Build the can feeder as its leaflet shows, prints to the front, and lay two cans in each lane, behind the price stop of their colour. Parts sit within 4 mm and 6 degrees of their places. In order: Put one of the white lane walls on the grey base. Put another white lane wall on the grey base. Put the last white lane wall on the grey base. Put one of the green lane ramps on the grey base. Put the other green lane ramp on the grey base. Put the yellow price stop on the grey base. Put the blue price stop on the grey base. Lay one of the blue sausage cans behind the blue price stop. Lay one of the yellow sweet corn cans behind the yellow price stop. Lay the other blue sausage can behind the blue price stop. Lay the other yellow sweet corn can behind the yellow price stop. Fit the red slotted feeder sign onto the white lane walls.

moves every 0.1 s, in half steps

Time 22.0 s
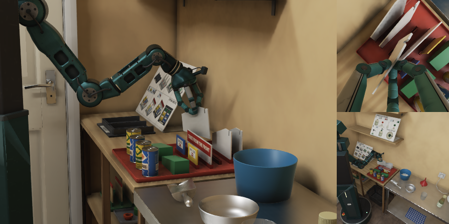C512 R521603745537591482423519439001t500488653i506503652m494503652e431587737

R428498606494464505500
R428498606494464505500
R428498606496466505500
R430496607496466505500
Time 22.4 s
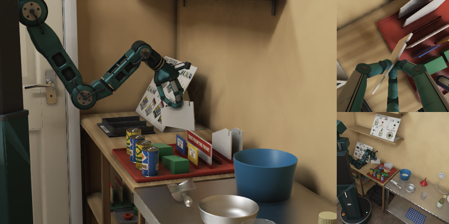C512 R506603767538592488441514421001t500488653i506503652m494503652e424591744

R428496606496464505500
R428496606496464505500
R428498606497464503500
R428498606497464503500
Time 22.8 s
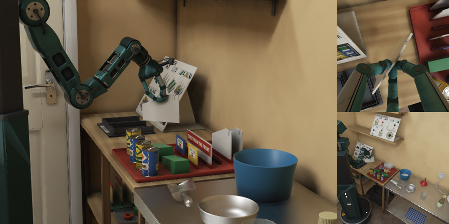C512 R493602788538592495461511409001t500488653i506503652m494503652e419592751

R427498604495464503500
R428496604495464503500
R428498604497464503500
R428498604498464501500
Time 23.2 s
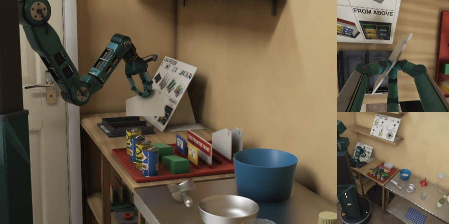C512 R476602814537593502489506401001t500488653i506503652m494503652e415591760

R427498602496462501500
R427498602496462501500
R427500604497464503500
R428506600497466503500
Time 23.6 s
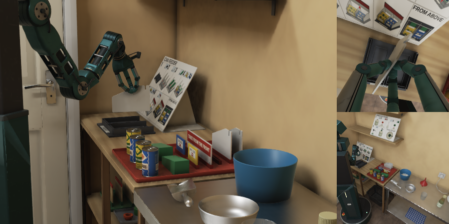C512 R462602833535593508514503401001t500488653i506503652m494503652e412588770

R437512588496468501500
R448518572496474499500
R466526546498482501500
R481530522
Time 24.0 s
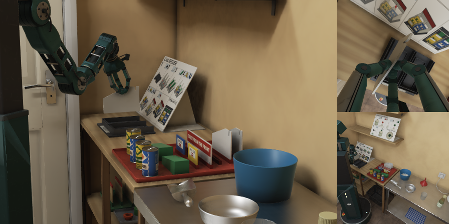C512 R451607850533594511533499406001t500488653i506503652m494503652e409585777

R494520507502496501500
hold
R501500498
hold
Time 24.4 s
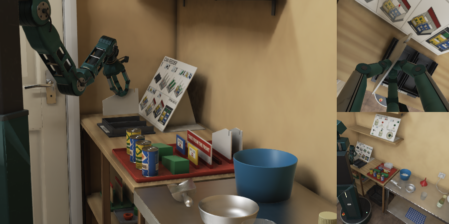C512 R450608850533594512534500406001t500488653i506503652m494503652e408586776

hold
R501508498506498502500
R502516494512496503500
R502518494512496503500
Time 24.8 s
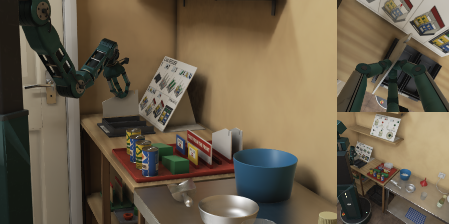C512 R450611850531594517535505407001t500488653i506503652m494503652e408588774

R501516496
R501516498
R500518500502500501500
R500512500
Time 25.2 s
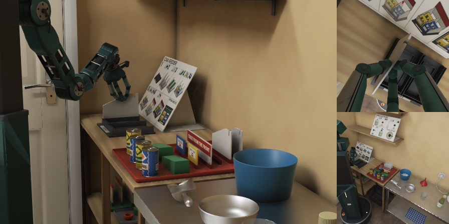C512 R450614849530593519536508407001t500488653i506503651m494503652e407589771

R500504500
hold
hold
R500510500
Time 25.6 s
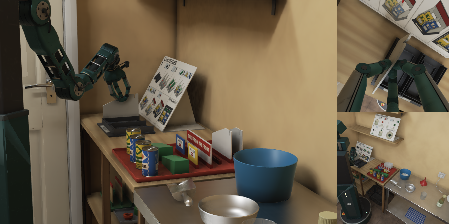C512 R450615850530593520536508407001t500488653i506503651m494503652e407589771

R500520500t500511495i489494493m511494493
R500518500t500504498i496498498m504498498
Rt500499500i501500500m499500500
Rt500499500i501501500m499501500
Rt500499500i502501500m498501500
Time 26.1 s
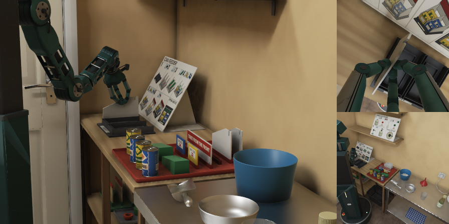C512 R450617850530593520536508407005t500486654i508504652m492504652e407590770

Rt500498500i502501500m498501500
Rt500495499i506503500m494504500
Rt500493499i508505500m491505500
Rt500496499m493504500
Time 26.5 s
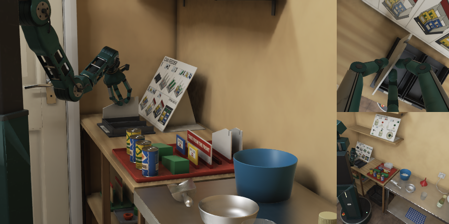C512 R450617850530593520536508407018t500480653i514508652m486508652e407590770

Rt500499500
R500488500t500498500i505503501m496503501
R500464500t500497500i505503501m496503501
R507442490500502500500m496502500
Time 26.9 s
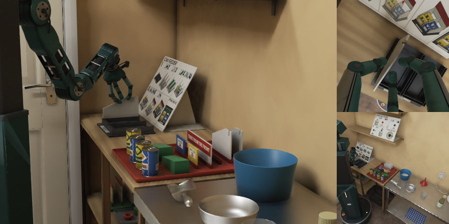C512 R450612849530593520536508407028t500477652i519511653m481511653e407589771

R521434464500508500500i502501500
R542442439502516501500
R564462416502526501500
R578480404502532501500
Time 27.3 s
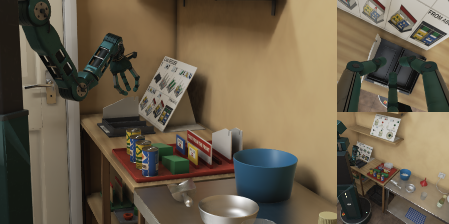C512 R461602835533593517522510403031t500476652i520512653m479512652e411589768

R583490401502536501500
R584498403500538500500
R584502403501538498500
R584502403501538498500
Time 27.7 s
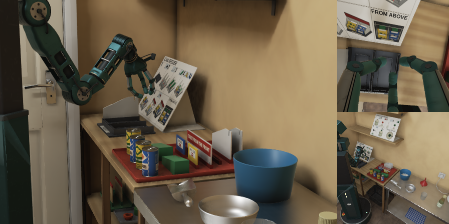C512 R479601813536593509495511401031t500476652i520512653m479512652e416591760

R584502403501538498500
R584502401501540498500
R583502401501540498500
R583502401501538498500
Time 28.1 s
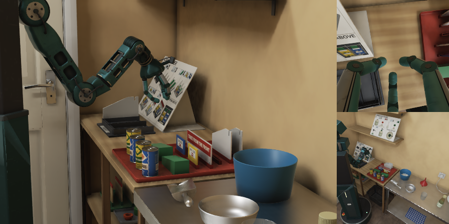C512 R494602794538593500470512405031t500476652i520512653m479512652e421591753

R580502402502538499500
R581502400503538497500
R581502400503538497500
R579500398503536497500
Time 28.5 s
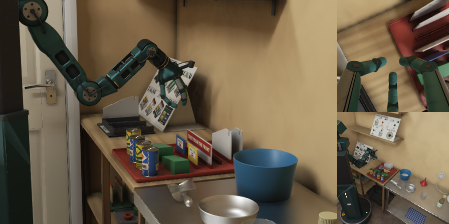C512 R514602770537592491442515420031t500476652i520512653m479512652e428588747

R579500400503536497500
R579502400502536494500
R577502397502536494500
R575502397504536495500
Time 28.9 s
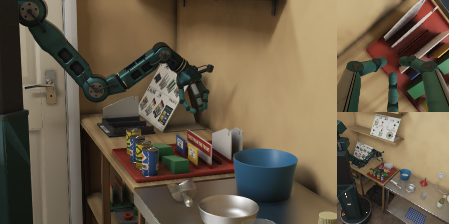C512 R530603747536592483423518438031t500476652i520512653m479512652e436584740

R575504397504536495500
R572512402504534495500
R562524414504530495500
R543536435502522494500
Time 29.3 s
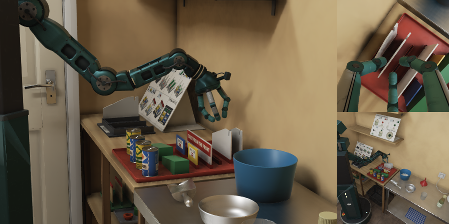C512 R544607727533592477412522459031t500476652i520512653m479512652e445576733

R522548467501510496500
R507552491
R499550502
R499538504
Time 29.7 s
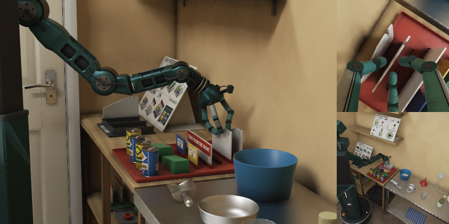C512 R546617724534591477411523461031t500476652i520512653m479512652e445576732

hold
hold
hold
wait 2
R501500502t500502500i498499500m501499500
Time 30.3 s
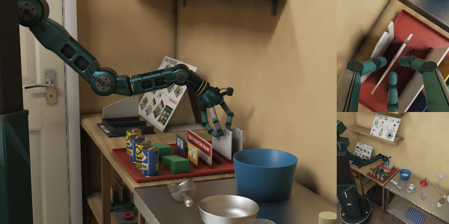C512 R546618724534591477411523461031t500476652i520512653m479512652e445576732

R501500502500502500500t500502499i497498499m502499499
R501500502t500506498i492495497m508496497
Rt500504500i496498500m503498500
Ri498499501m502499501
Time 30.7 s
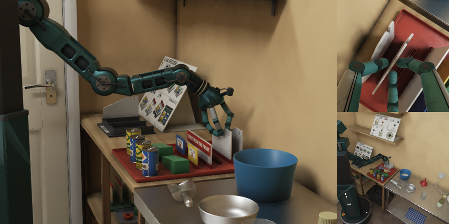C512 R546619725534591477411523462021t500481651i515509651m484510651e445576732

Rt500502502i498499502m501499502
Rt500504501i497498501m503498501
Rt500505500i495497500m504498500
Rt500506500i495497500m505497500
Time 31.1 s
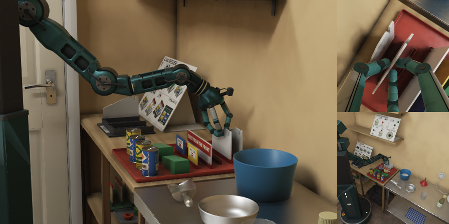C512 R546619725534591477411523462015t500484653i513508653m485508653e445576732

Rt500506500i495497500m505497500
Rt500501500i495497500m505497500
Rt500500499i493496499m505497500
Rm506497499
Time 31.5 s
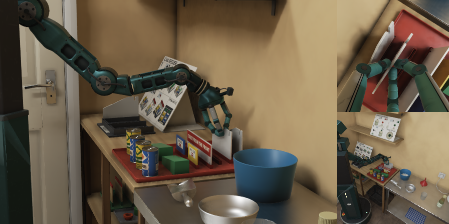C512 R546618725534591476411523462007t500487654i509505654m490506653e445576732

Rt500504499i496498498m503498499
Rt500510496i491495494m508496495
Rt500514493i485491489m513492490
Rt500516491i482490487m516491488
R502496501
